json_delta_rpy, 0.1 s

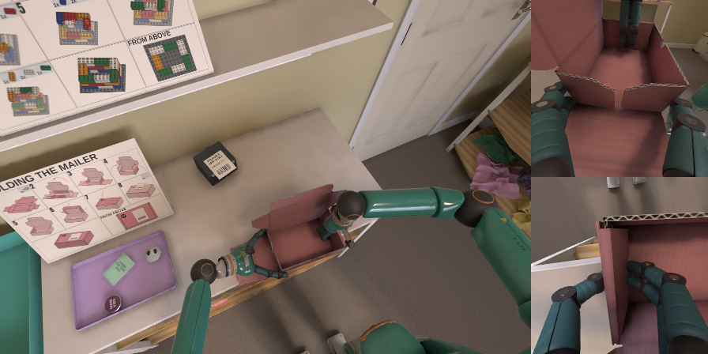R 452 -106 22, 0 0 -100, 8 100 0, 17, tips 0 -18 144, 12 17 145, -12 16 145. L 473 97 26, -2 -90 -44, -100 2 0, 126, tips 0 78 144, 12 -78 145, -12 -75 146. Base. Camera 285 199 891, 45 -19 -87, -41 -91 -1

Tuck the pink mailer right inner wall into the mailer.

{"right": {"position": {"x": -0.1, "y": -0.1, "z": 1.1}, "rotation": {"roll": 2.7, "pitch": -0.3, "yaw": -0.3}, "grip": 0.00, "thumb": {"thumb_x": 0.0, "thumb_y": 1.3, "thumb_z": -0.8}, "index": {"index_x": 0.0, "index_y": -1.5, "index_z": -0.4}}}
